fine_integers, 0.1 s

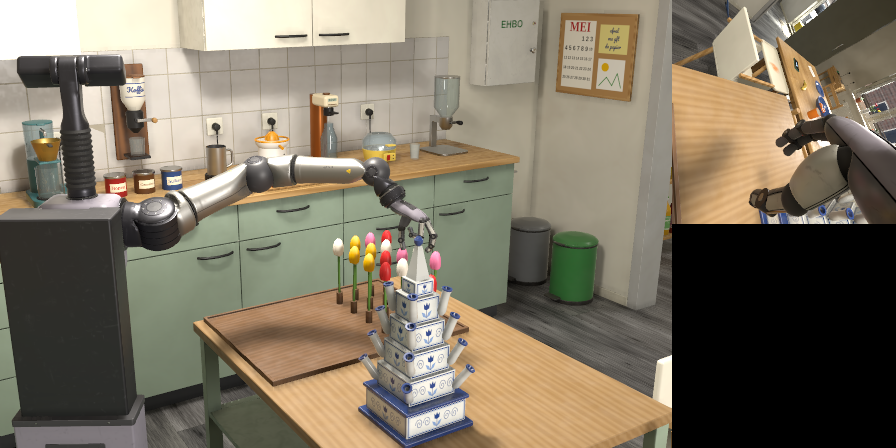R 107 -759 260, -14 -1 -99, -43 -90 6, 50, tips 12 8 105, 20 70 105, 5 70 105, -8 34 55. Base. Camera -1630 -550 833, 96 -1 -28, -1 -100 -1
10667,-75907,25977,30205,-6920,-2046,4973,1241,804,10451,1989,7025,10533,537,7049,10528,-835,3354,5495,0,0,0

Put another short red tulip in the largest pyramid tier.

18809,-73502,24068,30359,-7606,-720,4997,1256,838,10447,1986,7044,10534,531,7009,10531,-837,3353,5505,8,7,1
